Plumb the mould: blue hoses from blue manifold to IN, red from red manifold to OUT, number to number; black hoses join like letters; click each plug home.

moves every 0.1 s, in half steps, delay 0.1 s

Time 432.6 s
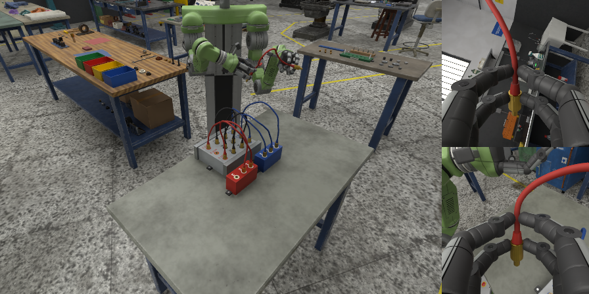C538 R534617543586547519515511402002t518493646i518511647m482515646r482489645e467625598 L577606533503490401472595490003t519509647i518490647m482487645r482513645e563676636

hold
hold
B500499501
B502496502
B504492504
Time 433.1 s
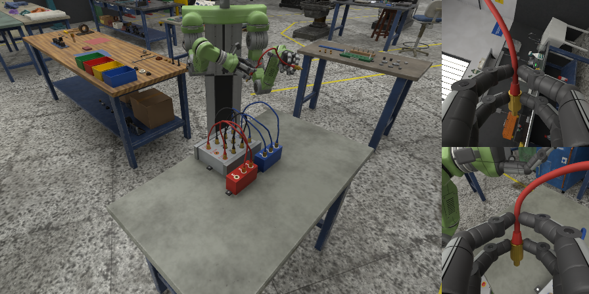C538 R534617543586547519515511402002t518493646i518511647m482515646r482489645e467625598 L577606533504490401472595490003t519509647i518490647m482487645r482513645e563677636

B506487506
B508482509
B511477511
B513473514
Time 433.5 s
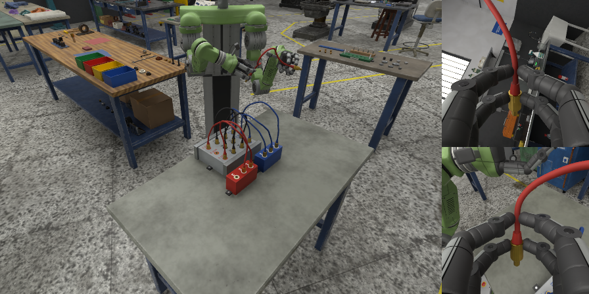C538 R533617541586547520517511402002t518493646i518511647m482515646r482489645e464625595 L576606532505490401472595489003t518509647i518490647m482487645r482513645e559677635

B515469516
B517465518
B519462519
Li500556440 B521458521
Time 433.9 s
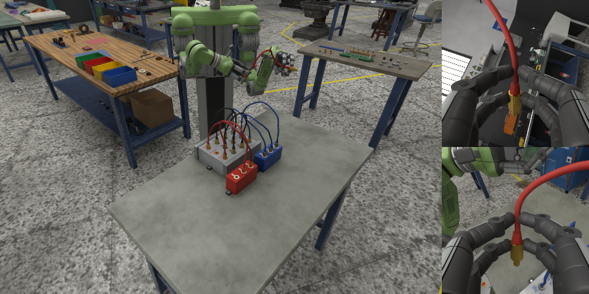C538 R527617536585547524521511403002t518493646i518511646m482515646r482489645e456625586 L570606528510490401472595488003t518509647i518491647m482487645r482513645e550677630

B523454523
B524451525
B526448527
B528445528
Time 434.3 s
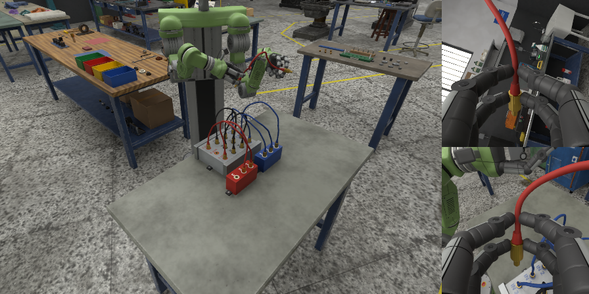C538 R519617527583547529527511404002t518493646i518511646m482515646r482489645e445625573 L563606522516490402473595486003t518509647i518491646m482487645r482513645e535677623

B529441530
R498500500 B530439531
B531437532
B533435533
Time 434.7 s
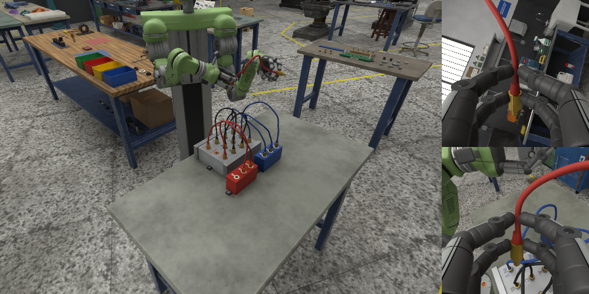C538 R509617513580547537537511408002t518493646i518511646m482515646r482489645e429625549 L552606513525490404475595484002t519509647i518491646m482487645r482513645e513677609

B534434533
B534433534
B535431535
B535430536
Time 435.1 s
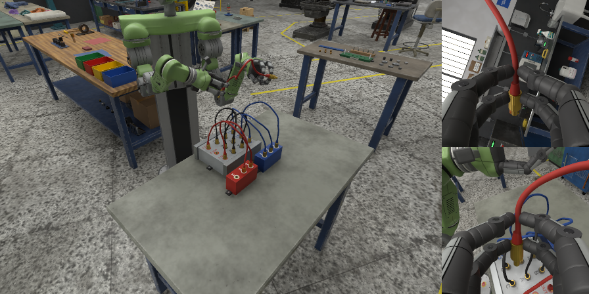C538 R499617498576547545545511412002t518493646i518511646m482515646r482489645e416625526 L543606502535490407476595481002t519509647i518491646m482487645r482513645e495677593

B536430536
Li500556441 B535430536
B536430536
B536430536
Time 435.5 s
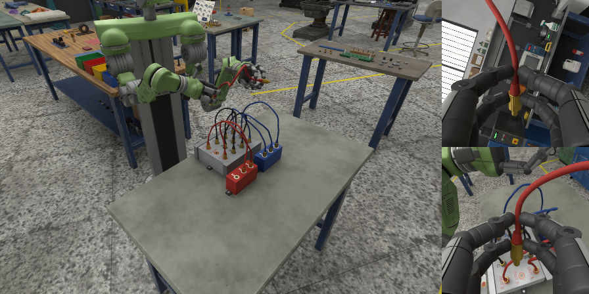C538 R491617482571547553554511417002t518493646i518511646m482515646r482489645e406625501 L534606490544490411478595479002t519509647i518491646m482487645r482513645e477677576

B535431535
B534432535
B534433534
B533434533
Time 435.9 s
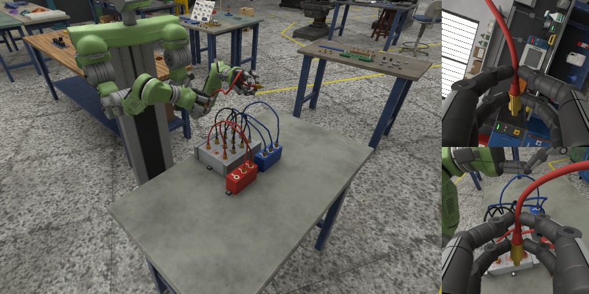C538 R485617464565547560563511423002t519493646i518511646m482515646r482489645e398625475 L527606477553490416481595477002t519509647i518491646m482487645r482513645e461677557

B532436532
B531438532
B530441531
B528443529
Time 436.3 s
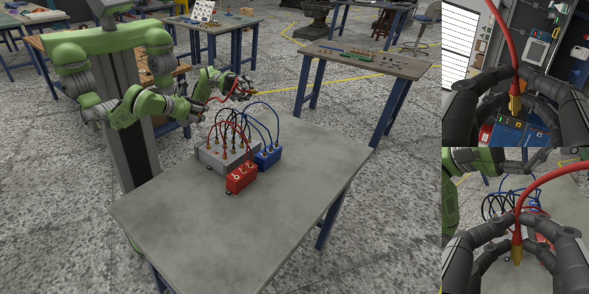C538 R480617448559547565570511429002t518493646i518511646m482515646r482489645e394625451 L521606465561490421483595475002t519509647i518491646m482487645r482513645e449677539

B527446527
B525449526
B524453524
B522456522
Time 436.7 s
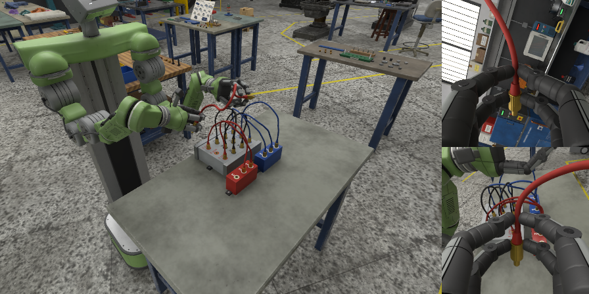C538 R478617434554547570575511435002t518493646i518511646m482515646r482489645e391625431 L517606454567490426485595474002t519509647i518491646m482487645r482513645e440677522

B520459520
B517463519
B516467517
B514472515
